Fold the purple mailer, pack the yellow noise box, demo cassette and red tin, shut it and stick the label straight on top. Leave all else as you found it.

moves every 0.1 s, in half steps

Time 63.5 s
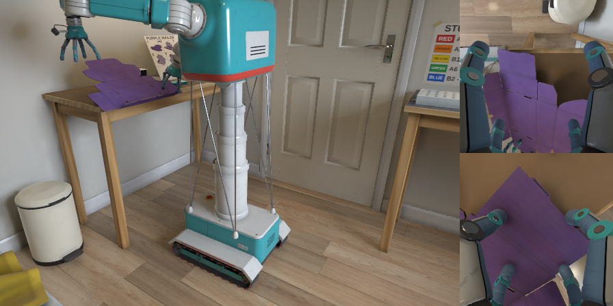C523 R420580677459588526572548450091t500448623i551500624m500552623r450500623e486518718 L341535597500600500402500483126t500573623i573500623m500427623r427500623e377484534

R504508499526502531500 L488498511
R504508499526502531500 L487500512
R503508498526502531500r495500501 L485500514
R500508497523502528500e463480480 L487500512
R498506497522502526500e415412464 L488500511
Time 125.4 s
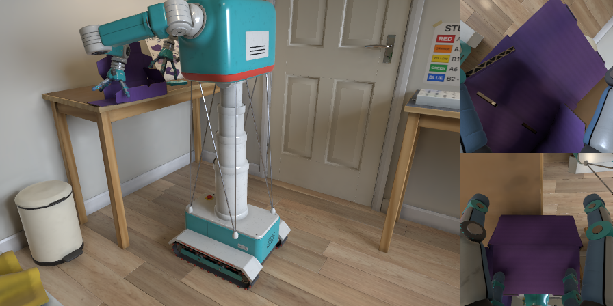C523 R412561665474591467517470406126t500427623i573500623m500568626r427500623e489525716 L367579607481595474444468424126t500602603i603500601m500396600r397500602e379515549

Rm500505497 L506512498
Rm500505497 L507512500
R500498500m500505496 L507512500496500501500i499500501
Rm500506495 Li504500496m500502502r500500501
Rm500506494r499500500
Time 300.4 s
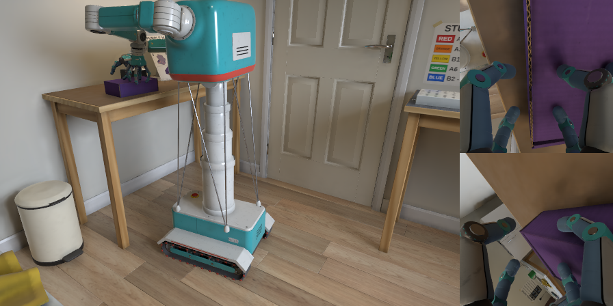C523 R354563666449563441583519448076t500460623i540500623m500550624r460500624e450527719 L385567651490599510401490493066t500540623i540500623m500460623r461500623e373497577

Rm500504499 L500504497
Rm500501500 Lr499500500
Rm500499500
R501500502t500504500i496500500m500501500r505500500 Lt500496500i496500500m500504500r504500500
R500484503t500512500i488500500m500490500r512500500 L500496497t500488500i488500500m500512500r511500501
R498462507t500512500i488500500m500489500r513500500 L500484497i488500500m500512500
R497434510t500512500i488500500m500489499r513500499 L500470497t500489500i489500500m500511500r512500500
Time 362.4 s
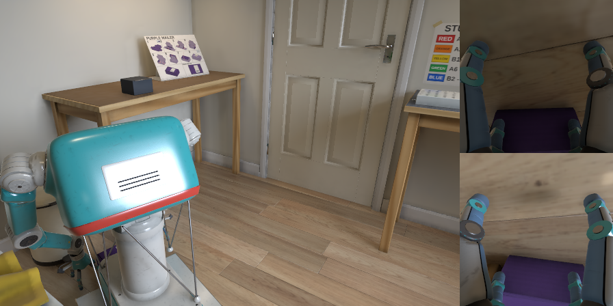C523 R397775602478598498500498400126t500427623i573500623m500573623r428500623e428653593 L331776537510598514401510503126t500573623i573500623m500427623r427500623e317671480

Re510504503
R503498500
hold
Re510504500
hold
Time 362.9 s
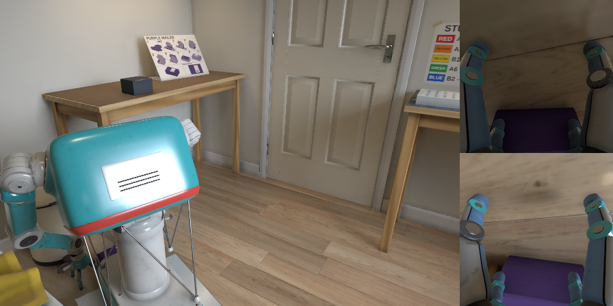C523 R397775602478597498500498400126t500427623i573500623m500573623r428500623e430653594 L331776537510598514401510503126t500573623i573500623m500427623r427500623e316671480

Re514506502
Re517506502
R503498500e518508501
Re520508500
R503496500502500499500e523510500
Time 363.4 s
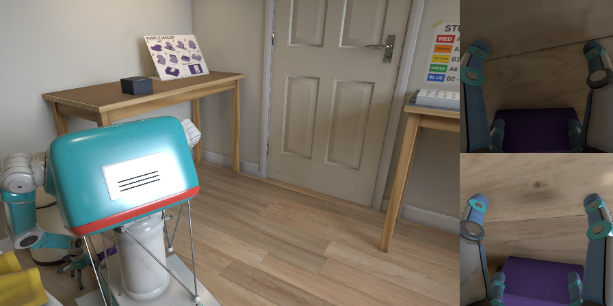C523 R397775602478597498500497400126t500427623i573500623m500573623r428500623e434655594 L332776537511598514401510503126t500573623i573500623m500427623r427500623e316671480

Re526512498
R500498500500500500500e528516494
R502498499e530518493
Re521512494
R500496500
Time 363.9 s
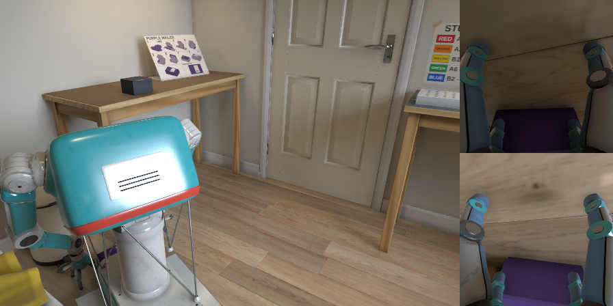C523 R397775602478597498500498400126t500427623i573500623m500573623r428500623e441658593 L331776537510598514401510503126t500573623i573500623m500427623r427500623e317671480

hold
hold
R500500493 L504498502
R500502490 L505500504
R498502487 L508500507
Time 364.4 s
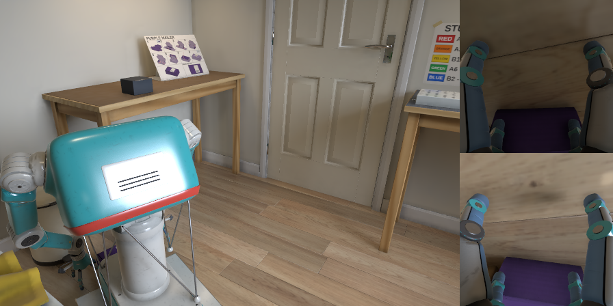C523 R397776601478597498499498400126t500427623i573500623m500573623r428500623e441659593 L332777537510598514401510503126t500573623i573500623m500427623r427500623e317671480

R495502486 L510500507
R492500486 L512498509
R493498490 L509496508
R495494494
R499492496 L504494502
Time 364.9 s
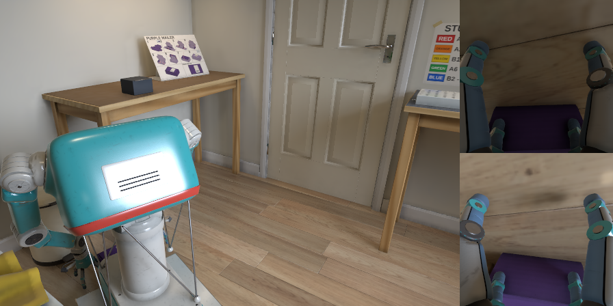C523 R396776598478597498500497400126t500427623i573500623m500573623r428500623e440659592 L334777539510598514401510503126t500573623i573500623m500427623r428500623e320671482

R500488497 L504488499
R500482497 L506482498
R502478496 L505478496
R504478495r498500499 L505476496r498500499
R504480495 L503480498
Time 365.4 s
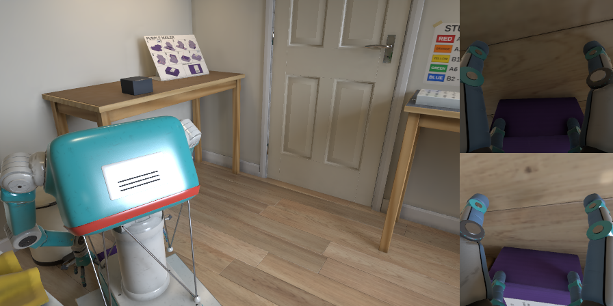C523 R396772597478598498500497400126t500427623i573500623m500572623r429500624e441655596 L335773538510598514401510503126t500573623i573500623m500428623r429500624e316671479

R502484496 L502486499r497500499
Rm500501500r497500499 L502492499
Lr497500499
R500496500r499500500
Rm500502499r501500500 Lr497500498
hold
R500502503m500503499 L497502500r496500498
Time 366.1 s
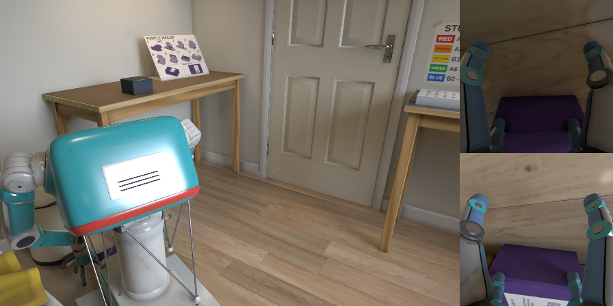C523 R396771597478597497500497400126t500427623i573500623m500571624r427500623e442654598 L335772538510598514401510503126t500573623i573500623m500428623r428500623e315671478

R499510506m500503499 L494510499
R499520506 L494518502
R498524504e478522474 L495522504r499500500
R496522498m500499500r507500503 L499518506r501500501
R492516489r513500507 L503508508
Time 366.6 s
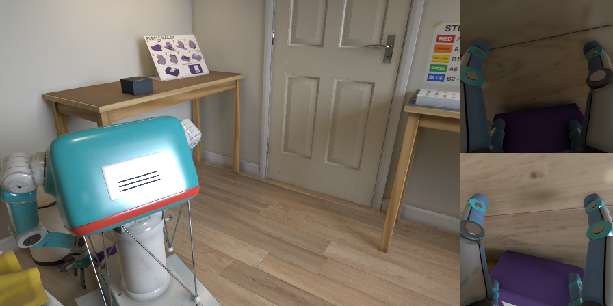C523 R396774600474597498499498400126t500427623i573500623m500574623r415500616e440657594 L334777539511598514401510503126t500573623i573500623m500427623r426500623e319672482

R491512482r518500509 L506500508
Rr521500510 L508498507
R494506485r525500511
Rr527500511
R496508485r529500511 Lr493500497
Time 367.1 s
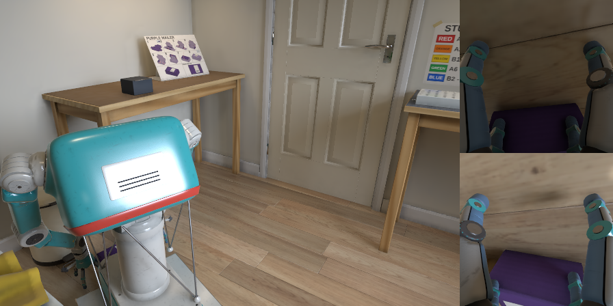C523 R395775599472596498498498400126t500427623i573500623m500572623r416500617e440657594 L334777539510598514400510502126t500573623i573500623m500428623r432500625e320672483

Rr531500511 Lr492500497
Rr533500511 Lr491500496
Rr535500511 Lr490500496
R499508486r537500511 Lr489500495
R500506487498498484500r538500511 L505496504r488500495
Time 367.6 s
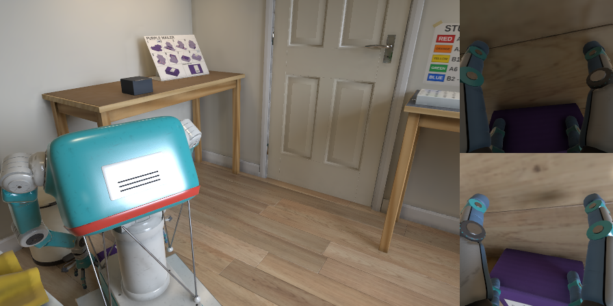C523 R394774599471596498499498400126t500427623i573500623m500571624r418500619e440657594 L334777539510598514400510502126t500573623i573500623m500428623r432500625e320672483

R502502489497498482500m500503499r540500510 Lm500498499r487500494
R505496494494498479500r540500510 L501496502r487500494
R508494501494498479500m500504499r540500509 L497494500m500499500r487500494
R518496507496500481500m500504499r539500508 L494492495r487500494
R527502510m500504498 L490494490
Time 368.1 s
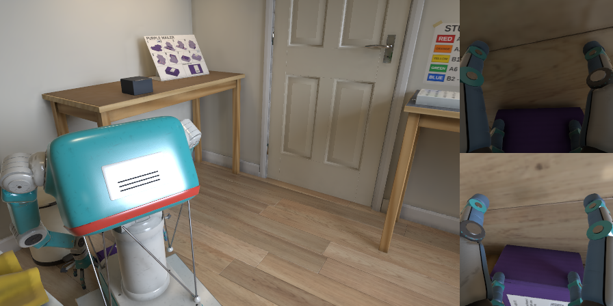C523 R394772600476597494500494400126t500427623i573500623m500573623r428500624e440655596 L334777539510598514401510503126t500573623i573500623m500426623r422500621e319672482

R526514508m500501499 L488500487m500501500r499500499
R509518506m500499500r497500499 L490502490r506500503
R504516502r475500495 Lr508500504
R502514499r472500494 L499500498r506500503
R499506498r481500495 Lr504500502
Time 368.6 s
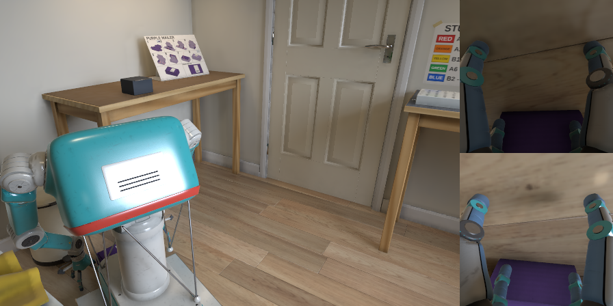C523 R398777601481598494500494400126t500427623i573500623m500574623r437500626e440660591 L332778537510598514401510503126t500573623i573500623m500428623r425500622e318672480

Rr490500497
hold
hold
hold
R499498498 L500498503
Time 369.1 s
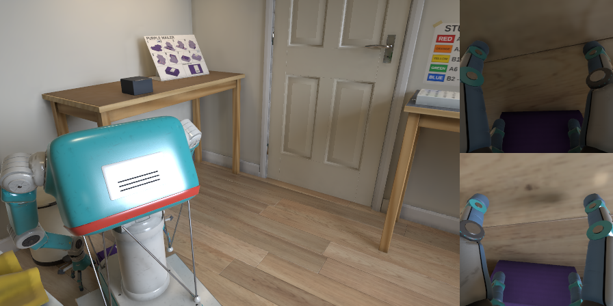C523 R398777601481598494499494400126t500427623i573500623m500574623r428500623e440660590 L332778537510598514401510503126t500573623i573500623m500427623r427500623e318672480

R496498498 L500498507
R492496496500502500500 L501496512
R490496497 L501496514501502502500
R489496496 L504496515
R491496494 L507496510
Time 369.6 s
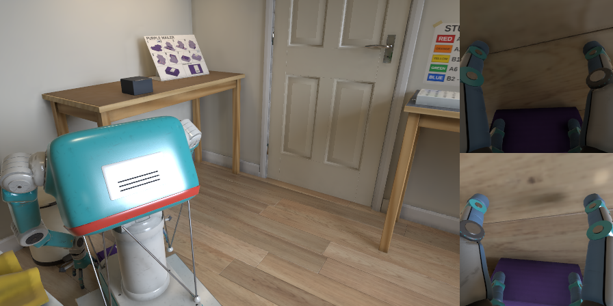C523 R396777600481598494499494400126t500427623i573500623m500574623r427500623e438661589 L332777540510598515401510504126t500573623i573500623m500427623r427500623e320671484

R491496492 L509496508
R493498490 L508498507
R494498492 L508498507
Rm500499500
R495498494r499500499 L508496507
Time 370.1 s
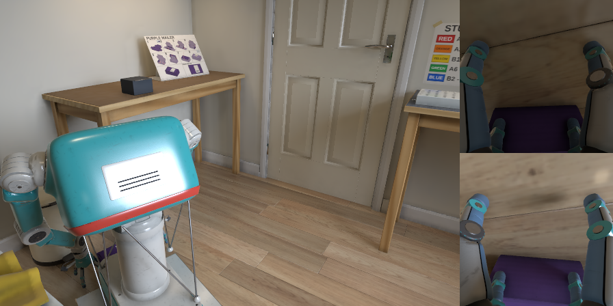C523 R394777599481598495498494400126t500427623i573500623m500573623r429500624e437660589 L333778541510598514401509504126t500573623i573500623m500428623r429500624e321671485

Lr498500499
Rm500501500r497500499 Lm500498500
Rr497500499 L506496505
Lr497500498
Rr496500498 Lm500497499r496500498
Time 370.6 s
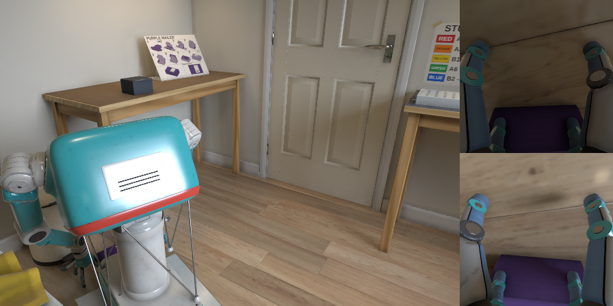C523 R394777599481598495498494400126t500427623i573500623m500571624r429500624e437661589 L333778541510598514401509504126t500573623i573500623m500429624r429500624e321671485

Lm500497498
R498492494m500502499r495500498 L510492503m500496498
R500488490 L510486500r495500498
R500480490m500503499 L512478499502500499500
R502476489r494500498 L512474499m500495498
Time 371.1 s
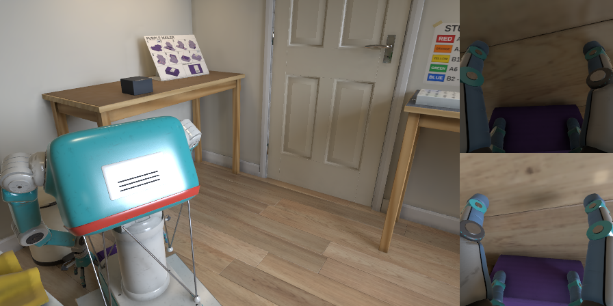C523 R395775598482598495498494400126t500427623i573500623m500571624r429500624e438658592 L334776540510599514401509504126t500573623i573500623m500429624r429500624e319671483

R502476489 L512476499r494500498
R502482489m500504499r494500497 L512480499
Rr493500497 Lm500495497r493500497
Rm500504498r493500496 Lm500494497
R496494495m500505498r492500497 L505494504
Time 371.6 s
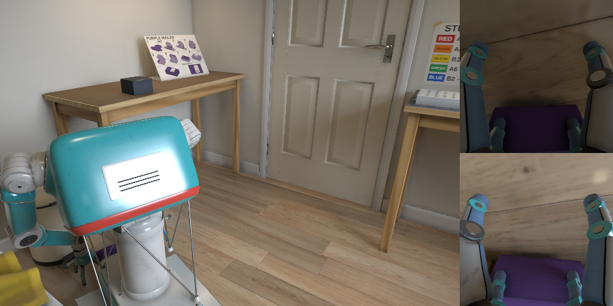C523 R396772597482598495498494400126t500427623i573500623m500571624r429500624e438654596 L335773539510599514401509504126t500573623i573500623m500429623r429500624e316671480

Rm500505497r492500496 Lr492500497
Rr492500496 Lm500493497
R495496494r492500496
Lr492500496
Rm500505498
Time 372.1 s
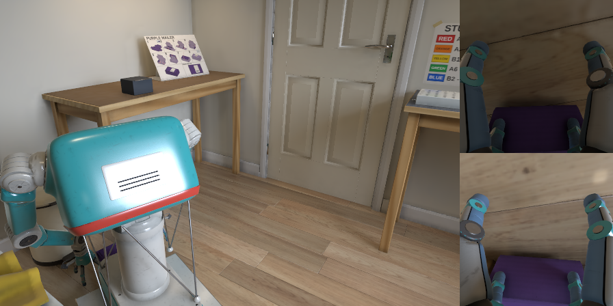C523 R396772597482598495498494400126t500427623i573500623m500572623r428500623e438654597 L335773539510599514401509504126t500573623i573500623m500428623r428500624e316671480

Rr492500496 Lr492500496 B498500500
Rr491500496 B496500500
B495500500
Lr491500496 B494500500
Rm500505498 B492500500
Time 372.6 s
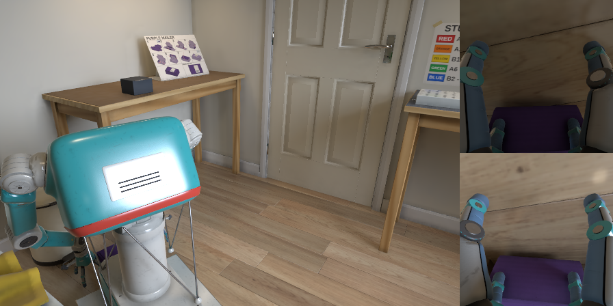C523 R398772596482598495498494400126t500427623i573500623m500572623r428500623e439654595 L336773537510599514401509504126t500573623i573500623m500428623r428500624e317671478

B491500500
Rr492500497 B491500500
Lm500494498 B491500500
B490500500
B489500501
